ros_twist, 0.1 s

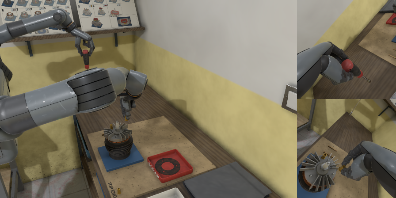R 553 22 213, -1 1 -100, 12 99 0, 0, tips 16 37 123, 24 57 125, 6 45 64, -13 42 58. L 499 449 397, 0 0 -100, -94 34 0, 20, tips 16 -28 124, 25 -67 125, 6 -60 123, -14 -43 57. Base. Camera 222 -862 738, 40 81 -43, 89 -45 -2

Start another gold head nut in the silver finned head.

right_twist: {linear: {x: 0.000, y: 0.005, z: -0.076}, angular: {x: 0.00, y: 0.00, z: 0.00}}
right_gripper: {position: 0.000}
right_thumb: {thumb_x: 0.000, thumb_y: 0.000, thumb_z: 0.000}
right_index: {index_x: 0.000, index_y: 0.000, index_z: 0.000}
right_middle: {middle_x: 0.000, middle_y: 0.000, middle_z: 0.000}
right_ring: {ring_x: 0.000, ring_y: 0.000, ring_z: 0.000}
left_twist: {linear: {x: 0.000, y: 0.000, z: 0.000}, angular: {x: 0.00, y: 0.00, z: 0.00}}
left_gripper: {position: 0.005}
left_thumb: {thumb_x: 0.000, thumb_y: 0.000, thumb_z: 0.000}
left_index: {index_x: 0.000, index_y: 0.000, index_z: 0.000}
left_middle: {middle_x: 0.000, middle_y: 0.000, middle_z: 0.000}
left_ring: {ring_x: 0.000, ring_y: 0.000, ring_z: 0.000}
cmd_vel: {linear: {x: 0.000, y: 0.000}, angular: {z: 0.00}}
